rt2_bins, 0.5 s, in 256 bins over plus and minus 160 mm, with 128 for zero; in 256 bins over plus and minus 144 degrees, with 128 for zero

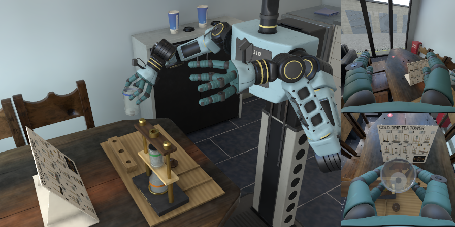R 535 -193 407, 73 2 -69, 3 -100 0, 45, tips 19 -30 130, 19 31 130, -19 32 131, -19 -31 130. L 518 270 645, 93 -37 -7, -37 -93 2, 112, tips 19 66 131, 19 -66 131, -19 -66 131, -19 66 131. Base. Camera 900 886 992, -38 -77 -51, -88 47 -6

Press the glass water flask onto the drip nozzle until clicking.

0 115 208 139 128 129 141 186 128 128 128 128 128 128 128 128 128 128 128 128 128 129 128 128 128 128 0 128 128 128 128 128 128 128 128 128 128 128 128 128 128 128
